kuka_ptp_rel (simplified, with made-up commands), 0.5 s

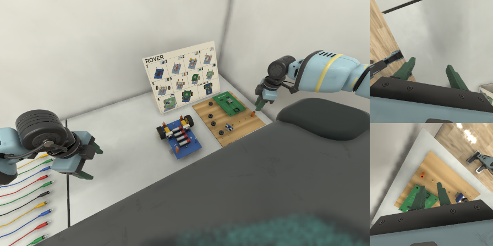R joints 83 84 -83 91 87 -71 -44, 395 -574 867, 0 0 -100, -77 63 0, 28. L joints 102 40 -96 113 -99 82 135, 432 163 911, 1 0 -100, 88 -47 1, 78. Torso joints 463. Base. Camera 142 -34 1371, 52 -27 -81, -46 -89 0

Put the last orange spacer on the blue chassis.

R: PTP_REL {A1 3.02, A2 -3.91, A3 -6.86, A4 -9.74, A5 2.69, A6 3.91, A7 -5.78}
L: PTP_REL {A1 -0.17, A2 -0.06, A3 -0.10, A4 -0.09, A5 -0.08, A6 -0.10, A7 -0.01}
SET_torso({t1 0.8})
